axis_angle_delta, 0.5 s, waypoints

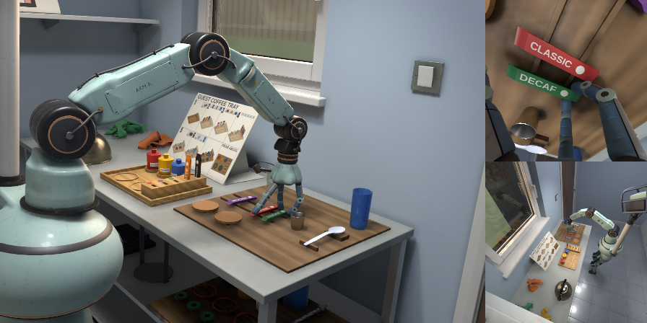R 603 -105 30, -1 0 -100, 100 0 -1, 87, tips 0 -116 123, 16 9 147, -17 10 146. Base. Camera -398 -1020 560, 64 71 -28, 75 -66 5

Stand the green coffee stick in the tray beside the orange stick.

position: -1.2 0.0 4.0; gripper: 8.6; thumb: 0.0 0.1 0.1; index: 0.1 0.1 0.0; middle: 0.1 0.0 0.0
